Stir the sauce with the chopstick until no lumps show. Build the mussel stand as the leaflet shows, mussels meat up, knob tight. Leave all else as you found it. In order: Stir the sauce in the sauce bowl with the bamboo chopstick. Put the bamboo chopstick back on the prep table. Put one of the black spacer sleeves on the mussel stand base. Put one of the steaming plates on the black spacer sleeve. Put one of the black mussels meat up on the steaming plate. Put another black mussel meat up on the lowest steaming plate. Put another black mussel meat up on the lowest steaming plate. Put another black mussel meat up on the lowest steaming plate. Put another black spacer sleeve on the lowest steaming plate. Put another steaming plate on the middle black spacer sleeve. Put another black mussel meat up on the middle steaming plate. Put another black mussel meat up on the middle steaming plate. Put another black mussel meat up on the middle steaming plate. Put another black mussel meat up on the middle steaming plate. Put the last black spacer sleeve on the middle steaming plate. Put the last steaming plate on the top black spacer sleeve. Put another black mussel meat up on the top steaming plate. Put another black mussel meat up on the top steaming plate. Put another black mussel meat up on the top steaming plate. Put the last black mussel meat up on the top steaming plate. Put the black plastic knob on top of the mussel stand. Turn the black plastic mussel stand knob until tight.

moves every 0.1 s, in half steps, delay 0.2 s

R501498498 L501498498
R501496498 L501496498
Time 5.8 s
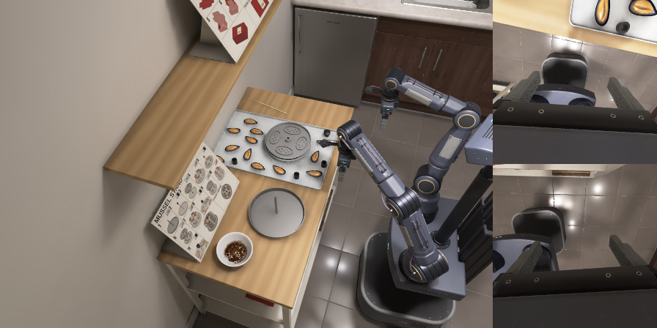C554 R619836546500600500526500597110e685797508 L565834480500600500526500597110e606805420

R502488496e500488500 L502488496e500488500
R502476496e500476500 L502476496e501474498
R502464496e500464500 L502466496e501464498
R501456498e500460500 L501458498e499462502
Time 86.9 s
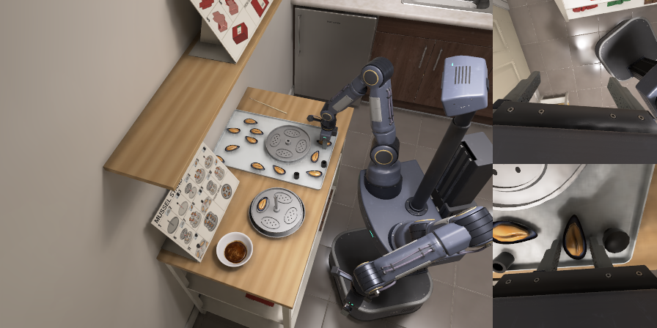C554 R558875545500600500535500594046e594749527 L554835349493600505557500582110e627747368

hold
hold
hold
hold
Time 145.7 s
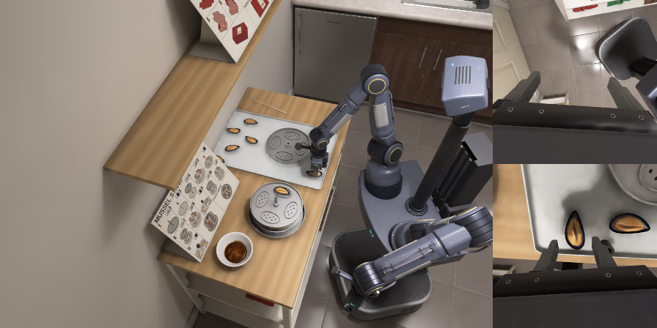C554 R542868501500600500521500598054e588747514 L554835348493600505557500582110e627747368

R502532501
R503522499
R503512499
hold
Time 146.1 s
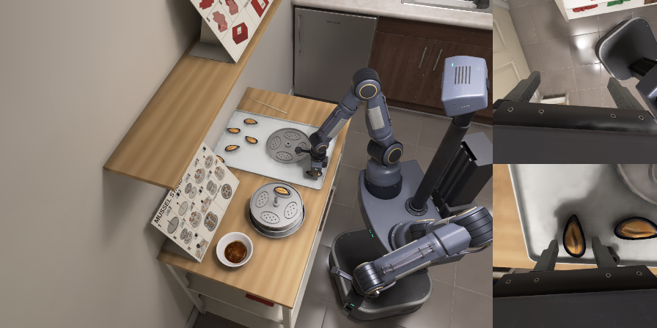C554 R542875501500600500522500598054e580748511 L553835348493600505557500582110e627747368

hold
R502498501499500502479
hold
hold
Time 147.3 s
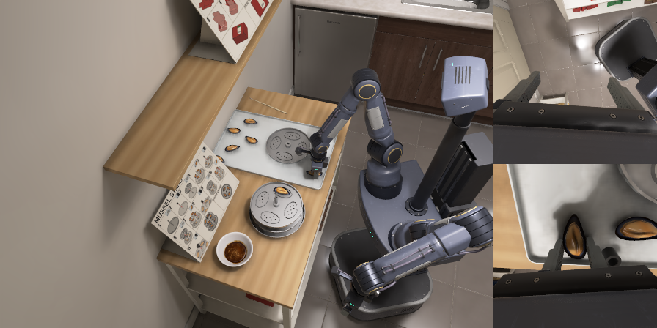C554 R542874501500600500522500598036e582748512 L554835348493600505557500582110e627747368

R502472501
R502480501
hold
hold
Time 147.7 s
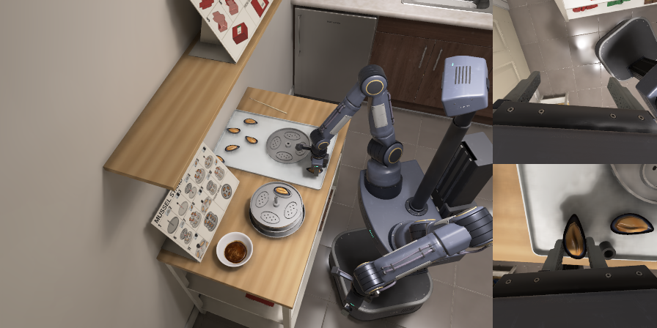C554 R542868502500600500522501598036e587747514 L554835348493600505557500582110e627747368

R502498501
hold
R502496501
R501486498
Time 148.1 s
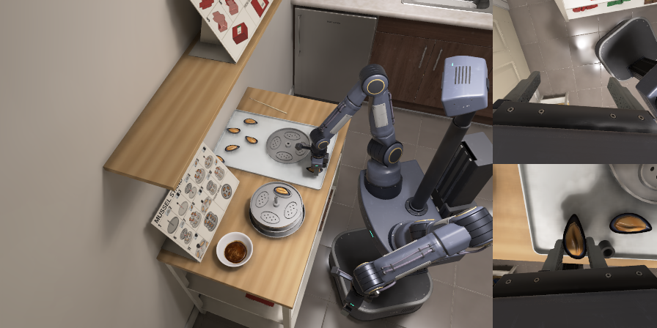C554 R542868502500600500522500598036e588747515 L553835348493600505557500582110e627747368

R500472496502502501500
R496452482502504501500
R488438467500506500500
R478440442498506499500
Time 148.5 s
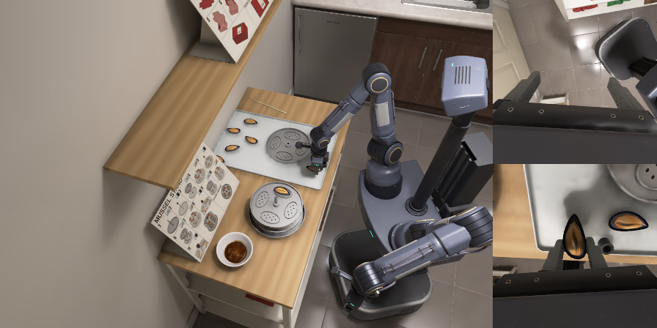C554 R542863501500600500523500597036e591746516 L554835349493600505557500582110e627747368

R471450420498506499500
R466468411500508500500e469496451
R463478405500508500500
R463484403500506500500
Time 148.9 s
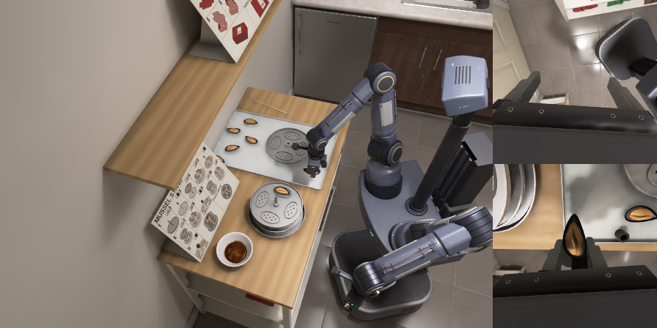C554 R536852487500600500527500596036e593745515 L554835349493600505557500582110e627747368

R463486403500506500500
R461486404499506502500
R462486402497506501500
R463486401497506501500
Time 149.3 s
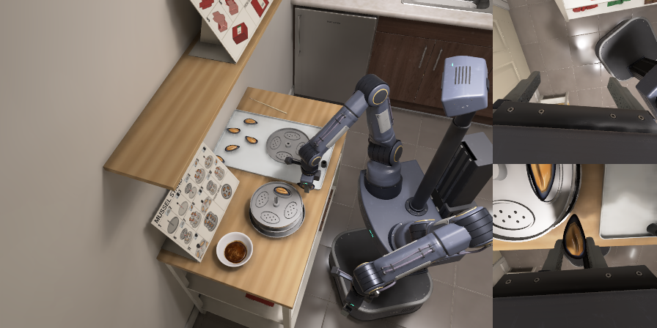C554 R527848463500600501533499594036e582746497 L554835348493600505557500582110e627747368

R461486404499506502500
R451490411500506500500
R441496421500506500500
R424506446497508501500
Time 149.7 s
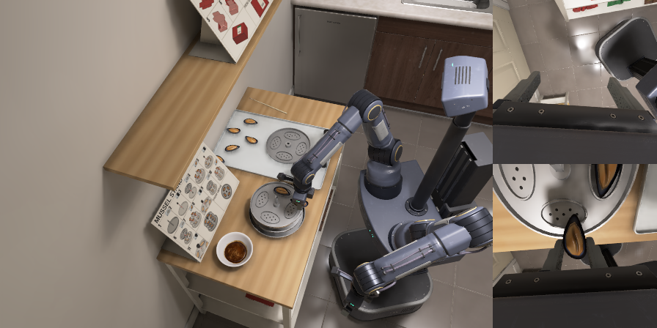C554 R517845442500600501537499593036e574751482 L554835348493600505557500582110e627747368

R410514475497508501500
R407520503499508502500
R416524521499508502500
R442522522
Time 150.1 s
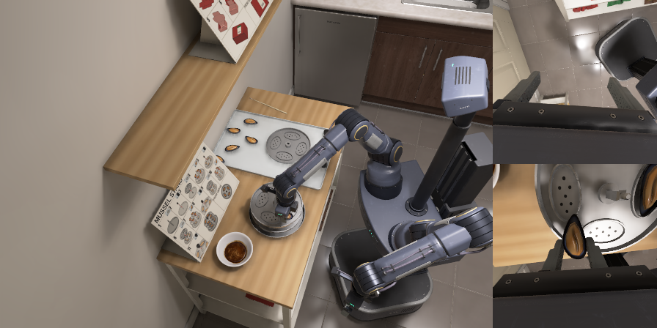C554 R499848434500600500543499591036e561761472 L553835348493600505557500582110e627747368

R467520517
R487518509
R497518505502502501513
R502512501
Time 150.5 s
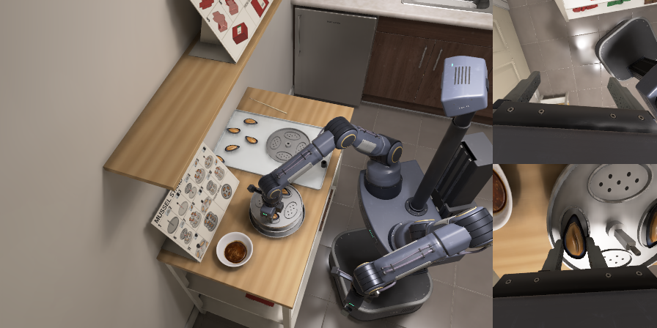C554 R490853437500600500545500590036e555766472 L554835348493600505557500582110e627747368

R502504501500500500500
hold
hold
hold
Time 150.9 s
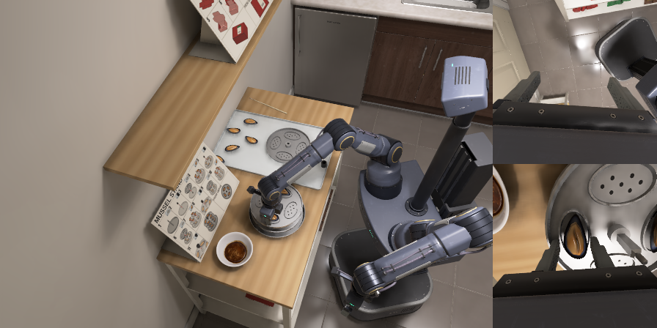C554 R489855437500600500545500589049e554767471 L554835348493600505557500582110e627747368

R501486503
R498472504
R475460510500498504500
R452456521503498508500
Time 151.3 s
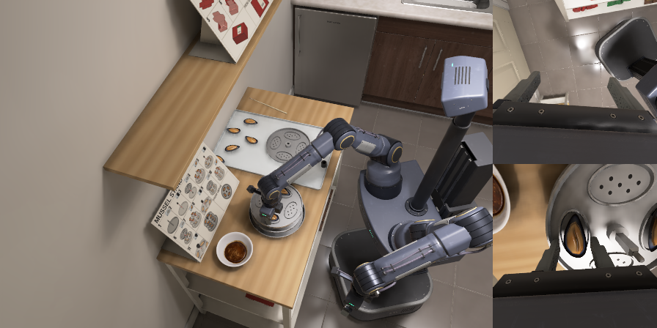C554 R489852438500600500545500589049e555766472 L554835348493600505557500582110e627747368

R436464546506496510500
R436478573505496512500
R444490595504496513500
R459500605506496514500
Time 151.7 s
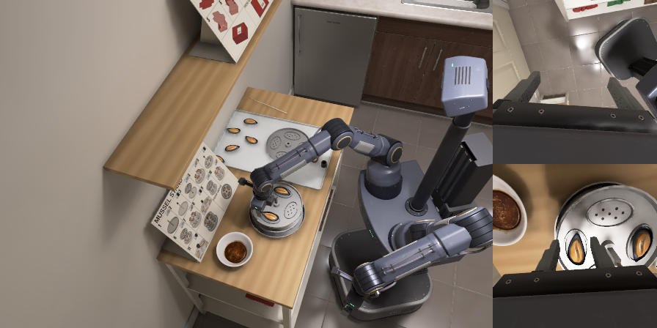C554 R478845444494600503543499590049e552768473 L554835348493600505557500582110e627747368

R470508608507496513500
R476512606505496512500
R476514606504496511500
R478514606504496511500
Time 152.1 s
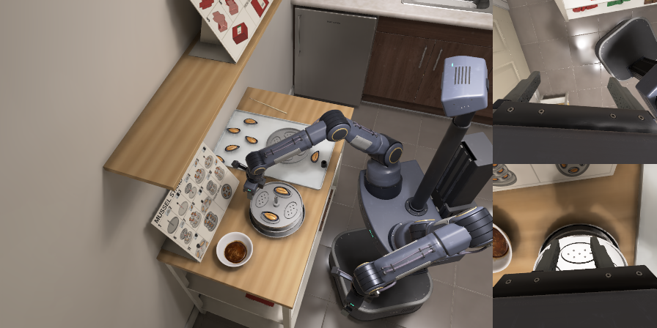C554 R469846469484598507540500592049e551766484 L554835348493600505557500582110e627747368

R478514607505496512500
R478512606505496512500
R478512603504496511500
R477512605504496511500
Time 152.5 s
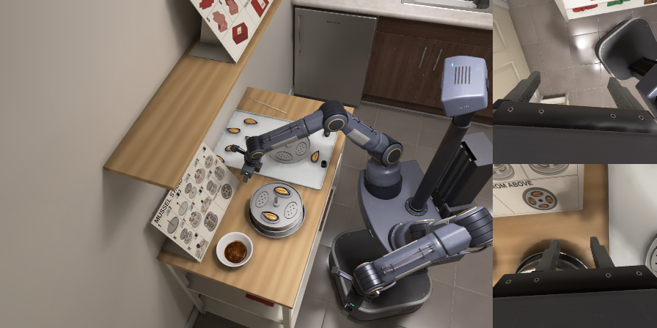C554 R464849490477597509537500593049e551765492 L554835348493600505557500582110e627747368

R478514606505498512500
R478514607505498512500
R478512607505496512500
R478512603503496513500
